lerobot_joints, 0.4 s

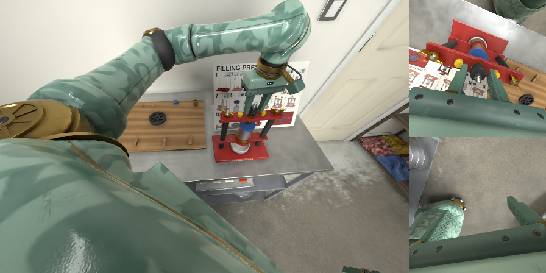R joints 21 67 -48 94 83 -72 43, 351 -449 722, 0 0 -100, 0 -100 0, 110. L joints 93 32 -76 99 135 -128 -16, 481 135 1048, -1 0 -100, -78 63 1, 39. Torso joints 333. Base. Head 40 55. Camera 124 46 1359, 44 37 -82, 64 -77 0
{"right_j1.pos": 20.5, "right_j2.pos": 67.4, "right_j3.pos": -47.7, "right_j4.pos": 93.7, "right_j5.pos": 82.6, "right_j6.pos": -72.1, "right_j7.pos": 42.9, "right_grip.pos": 100, "left_j1.pos": 92.7, "left_j2.pos": 32.0, "left_j3.pos": -76.1, "left_j4.pos": 99.2, "left_j5.pos": 134.5, "left_j6.pos": -127.9, "left_j7.pos": -16.5, "left_grip.pos": 36, "t1.pos": 332.9, "forward.pos": 0.0, "left.pos": 0.0, "turn_left.pos": 0.0, "pan.pos": 39.8, "tilt.pos": 54.7}

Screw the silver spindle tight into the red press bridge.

{"right_j1.pos": 20.5, "right_j2.pos": 67.5, "right_j3.pos": -47.7, "right_j4.pos": 93.8, "right_j5.pos": 82.7, "right_j6.pos": -72.1, "right_j7.pos": 43.0, "right_grip.pos": 100, "left_j1.pos": 100.3, "left_j2.pos": 33.4, "left_j3.pos": -86.0, "left_j4.pos": 99.6, "left_j5.pos": 133.1, "left_j6.pos": -116.5, "left_j7.pos": 26.3, "left_grip.pos": 36, "t1.pos": 332.5, "forward.pos": 0.0, "left.pos": 0.0, "turn_left.pos": 0.0, "pan.pos": 39.8, "tilt.pos": 54.7}
